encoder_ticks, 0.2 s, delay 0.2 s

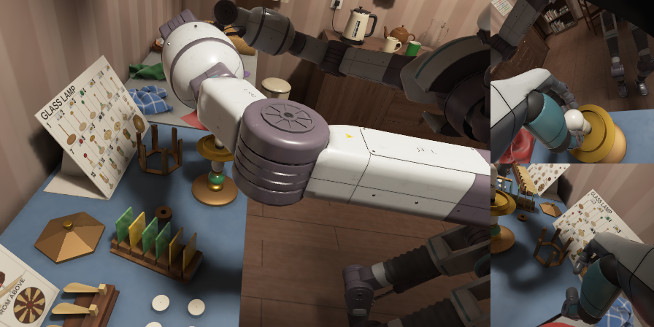R joints 82 63 -38 81 94 -76 -35, 775 -492 967, -4 4 -100, 71 70 0, 16, tips 24 33 134, 25 83 136, 9 54 93. L joints 122 6 -90 72 126 -91 -87, 661 -190 1010, 3 4 -100, 90 43 4, 42, tips 21 -26 153, 34 -88 155, 8 -88 155. Torso joints 408. Base. Camera 618 588 1481, -4 -79 -61, -99 -6 14
2984,2761,1619,2975,3118,1184,1655,16,24,33,134,25,83,136,9,54,93,3432,2112,1026,2867,3486,1016,1058,42,21,-26,153,34,-88,155,8,-88,155,408,0,0,2048

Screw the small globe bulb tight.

2984,2761,1619,2974,3118,1183,1654,16,24,33,133,25,83,136,9,54,93,3483,2241,963,3068,3394,1382,1596,45,21,-25,154,34,-91,155,8,-90,155,408,0,0,2048
